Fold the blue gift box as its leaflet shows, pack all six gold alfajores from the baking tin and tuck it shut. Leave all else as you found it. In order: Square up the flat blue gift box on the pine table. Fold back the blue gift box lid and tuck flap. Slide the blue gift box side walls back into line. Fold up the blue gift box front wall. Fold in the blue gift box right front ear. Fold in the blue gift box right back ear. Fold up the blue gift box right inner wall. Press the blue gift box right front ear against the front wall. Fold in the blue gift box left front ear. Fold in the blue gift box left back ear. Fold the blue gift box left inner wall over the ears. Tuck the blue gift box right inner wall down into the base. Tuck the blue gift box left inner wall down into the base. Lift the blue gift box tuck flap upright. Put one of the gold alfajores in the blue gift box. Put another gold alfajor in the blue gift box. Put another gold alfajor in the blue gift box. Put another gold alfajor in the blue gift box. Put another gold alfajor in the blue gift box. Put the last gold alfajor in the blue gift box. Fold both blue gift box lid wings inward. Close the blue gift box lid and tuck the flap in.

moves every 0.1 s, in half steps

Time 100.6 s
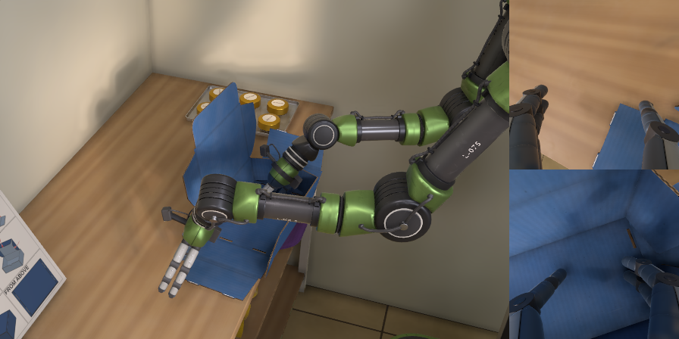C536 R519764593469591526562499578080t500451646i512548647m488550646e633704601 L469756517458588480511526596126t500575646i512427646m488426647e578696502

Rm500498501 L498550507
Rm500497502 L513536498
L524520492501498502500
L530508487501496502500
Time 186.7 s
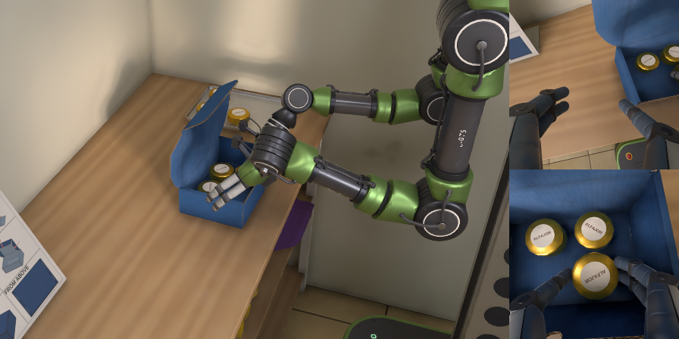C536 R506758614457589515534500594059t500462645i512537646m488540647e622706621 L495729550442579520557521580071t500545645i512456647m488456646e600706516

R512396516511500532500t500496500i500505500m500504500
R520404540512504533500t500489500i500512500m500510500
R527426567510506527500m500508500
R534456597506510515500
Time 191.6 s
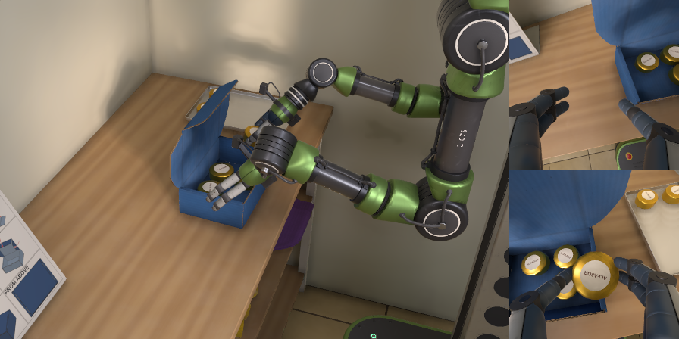C536 R511741628444579526541499591056t500464645i512535646m488538647e635706621 L495729550442579520557521580071t500545645i512456647m488456646e600706516

R457500368501490504500
R458502369498490501500
R461510377498492497500
R467530398492494486500
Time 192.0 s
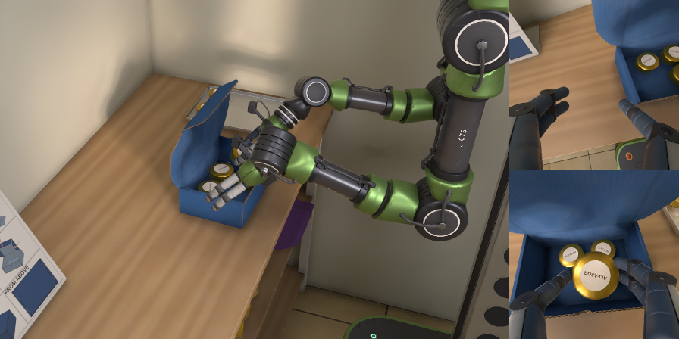C536 R503742606442578523536499593056t500464645i512535646m488538647e627706621 L495729550442579520557521580071t500545645i512456647m488456646e600706516

R472552421488496474500
R480578450486496468500
R489594471487498470500
R496590488491498477500
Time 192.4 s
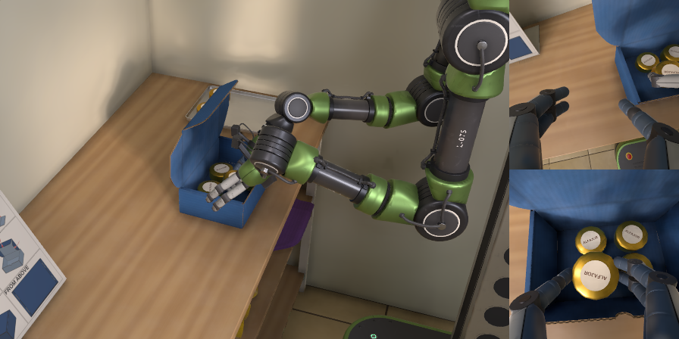C536 R499754595455588517534500594056t500464645i512535646m488538647e615705618 L495729550442579520557521580071t500545645i512456647m488456646e600706516

R500570497
R503540500
R504518502499500498500
R503504500
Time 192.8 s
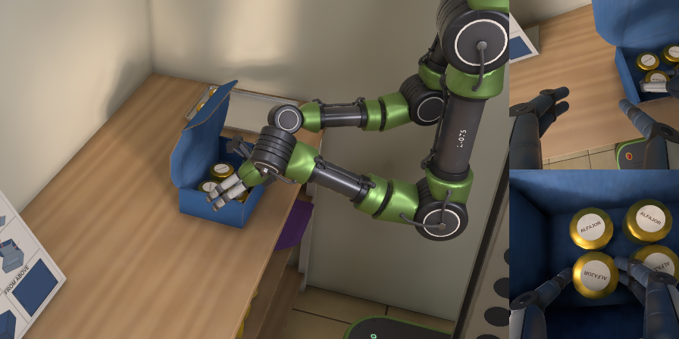C536 R499763595460591514534500594056t500464645i512535646m488538647e612704618 L495729550442579520557521580071t500545645i512456647m488456646e600706516

hold
hold
R501498502t500505499i500496499m500495499
R501492502t500499500i500499500m500499500
R501470502501500504500t500498500i500502500m500502500
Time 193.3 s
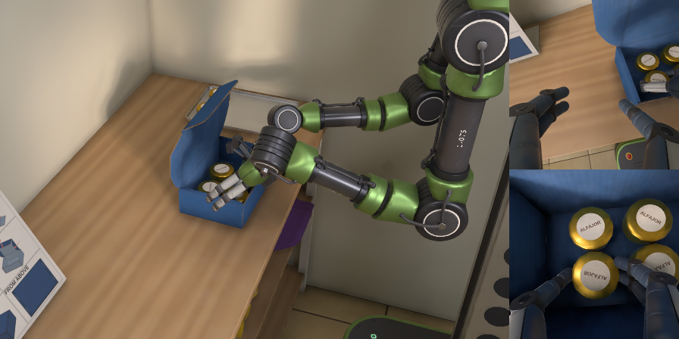C536 R499763595460591514534500594057t500463645i512536646m488539647e612704618 L495729550442579520557521580071t500545645i512456647m488456646e600706516

R502444503503500510500t500498500i500503500m500503500
R506414508508500521500t500497500i500504500m500504500
R510398517511500532500t500492500i500509500m500508500
R520404540513500535500t500489500i500511500m500509500
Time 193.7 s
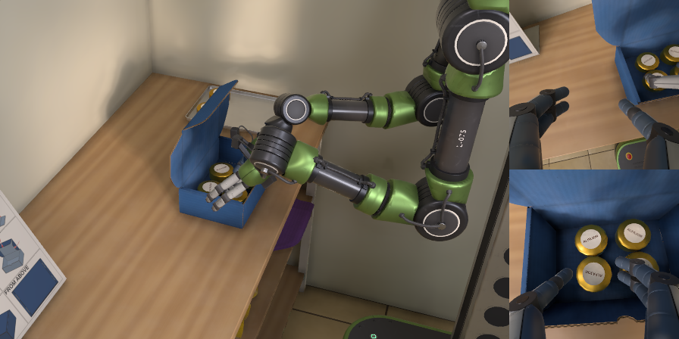C536 R499751596451586517534500594065t500459645i512540646m488543647e618705619 L495729550442579520557521580071t500545645i512456647m488456646e600706516

R530428567512500533500m500506500
R537458597509500526500
R542480618506502518500
R546492630504502512500t500499501
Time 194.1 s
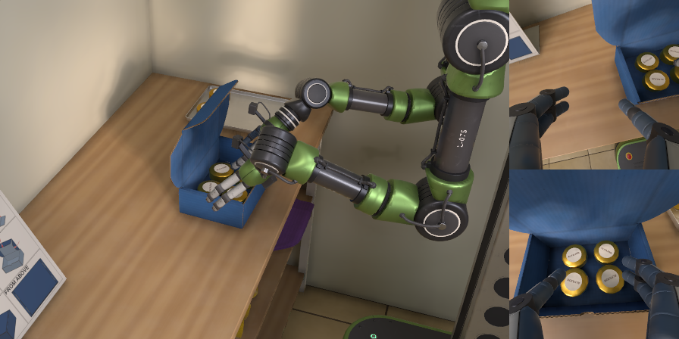C536 R504741610438576522534501594081t500450645i512548646m488548647e631706621 L495729550442579520557521580071t500545645i512456647m488456646e600706516

R547498632504502509500
R546500633505500506500
R543500635505500506500
R533502639
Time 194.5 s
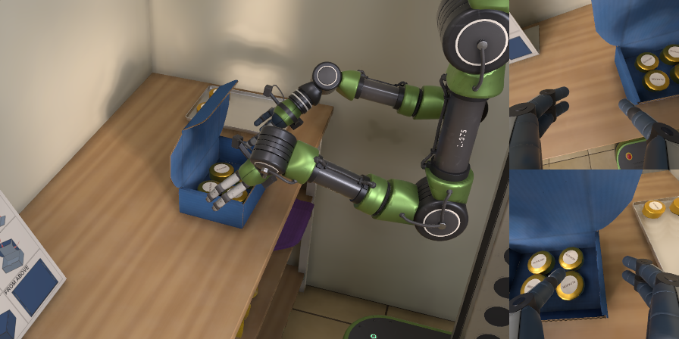C536 R512741633435572523534500594082t500450646i512548646m488548647e639706620 L495729550442579520557521580071t500545645i512456647m488456646e600706516

R521506646502502503500
R506510652
R492514655501504502500
R474514653501510502500
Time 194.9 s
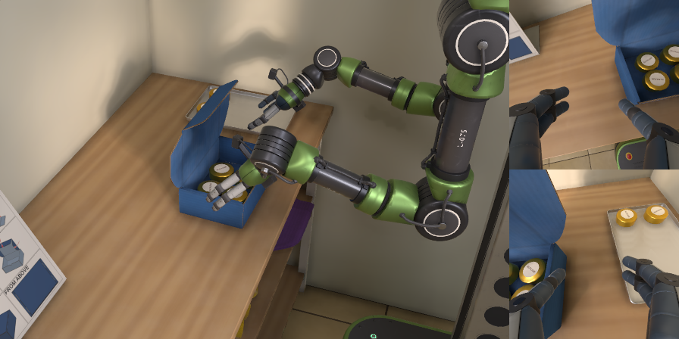C536 R513743658434571524534500594082t500450646i512548646m488548647e632706620 L495729550442579520557521580071t500545645i512456647m488456646e600706516

R458512648500518500500
R437510641502530499500
R421508633502542499500
R416510625502550499500
